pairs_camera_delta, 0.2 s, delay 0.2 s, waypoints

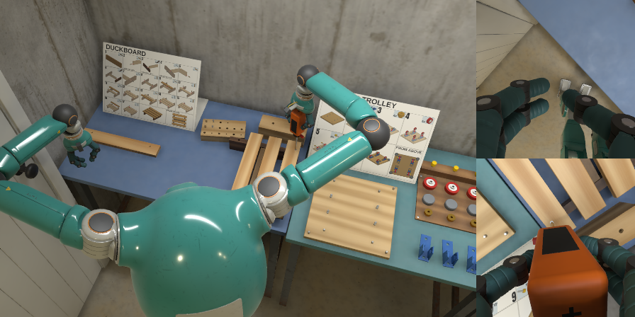R 216 -127 1630, -3 57 82, -65 -63 41, 35, tips 0 -23 143, 12 28 147, -12 30 146. L -519 5 1565, 1 57 82, 90 -37 25, 12, tips 0 15 146, 12 -14 147, -12 -14 147. Base. Camera 1483, -1 -59 -81

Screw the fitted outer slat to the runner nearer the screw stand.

R: position x=+0 y=-12 z=-16 rotation rx=-1.1 ry=+0.9 rz=+0.9 grip=-14 thumb thumb_x=+0 thumb_y=+33 thumb_z=-16 index index_x=+0 index_y=-31 index_z=-11 middle middle_x=+0 middle_y=-33 middle_z=-11 | L: position x=+0 y=-1 z=+2 rotation rx=-0.6 ry=+0.1 rz=-0.1 grip=+1 thumb thumb_x=+0 thumb_y=+1 thumb_z=+0 index index_x=+0 index_y=+0 index_z=+0 middle middle_x=+0 middle_y=+0 middle_z=+0 | base forward=+0 left=+0 turn_left=+0.0
